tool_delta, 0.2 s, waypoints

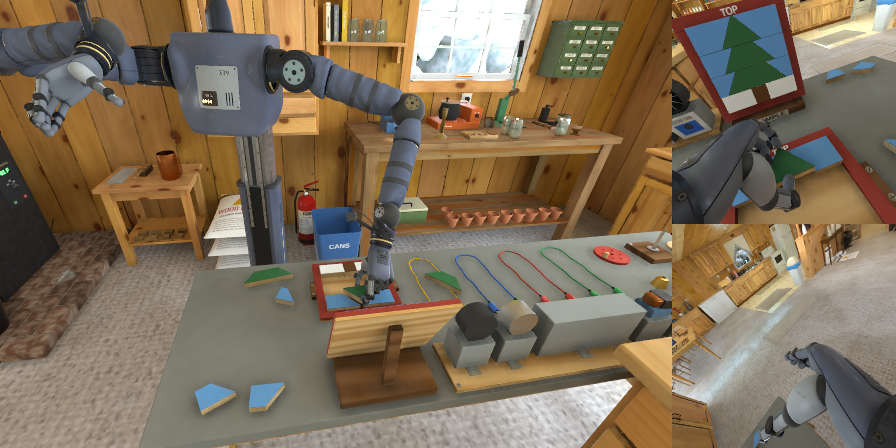R -442 118 572, 60 52 -61, -77 17 -61, 96, tips 15 -12 123, 21 106 124, 4 106 125, -13 107 122, -28 104 102. L 72 587 627, -40 91 -7, -17 0 99, 28, tips 17 -18 107, 16 -76 108, 6 -45 64, -10 -43 57, -22 -41 51. Base. Camera 1428, 1 51 86, 100 -2 0

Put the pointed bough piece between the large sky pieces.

R500500500500500500500t500500500 L500501501500501501485t500490497i501510497m500500501r500500500l501500501 B500500500
